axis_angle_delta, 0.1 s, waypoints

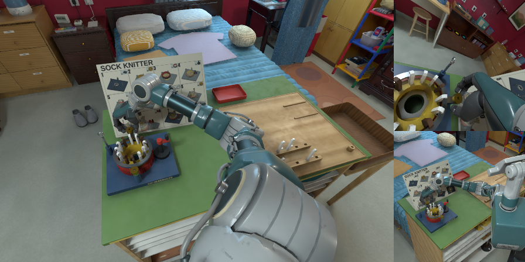R 567 -380 100, 0 0 -100, 94 34 0, 29, tips 15 24 124, 24 68 125, 6 68 125, -10 42 56, -22 42 51. Base. Head -60 48. Camera 92 -74 648, 34 -58 -74, -87 -50 0

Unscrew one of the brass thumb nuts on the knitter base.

position: 0.1 0.0 0.0; rotation: 0.00 -0.03 -1.00 16.5; gripper: 3.0; thumb: 0.0 -0.1 0.0; index: 0.0 0.1 0.0; middle: 0.0 0.1 0.1; ring: 0.0 0.0 0.3; little: 0.0 -0.1 0.3
base: 0.0 0.0 0.0
